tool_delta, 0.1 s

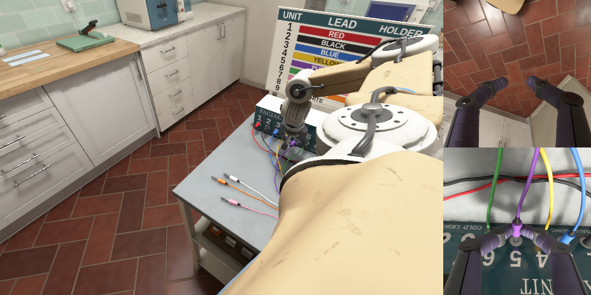R 274 539 584, 27 89 37, -81 0 58, 6, tips 0 -12 145, 0 11 146. L -422 401 -148, -9 100 0, -8 0 -100, 25, tips 0 21 146, 0 -20 147. Base. Head -55 44. Camera 589, 0 70 72, 100 0 0

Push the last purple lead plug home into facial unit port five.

R495499502500500500494t500514494i500482492 L500500500i500500500 B500500500 E500500
